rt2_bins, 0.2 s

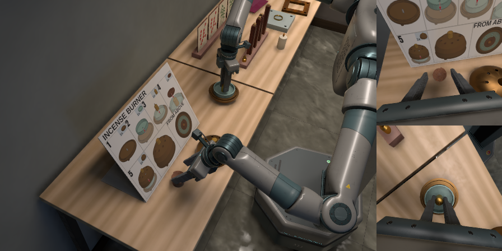R 543 37 854, 0 0 -100, -59 81 0, 25. L 574 540 876, 56 -10 -83, -18 -98 0, 75. Camera 370 1192 1867, 19 -65 -74, -95 -30 3

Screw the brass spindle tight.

0 128 128 127 128 128 44 230 128 128 128 128 128 128 107
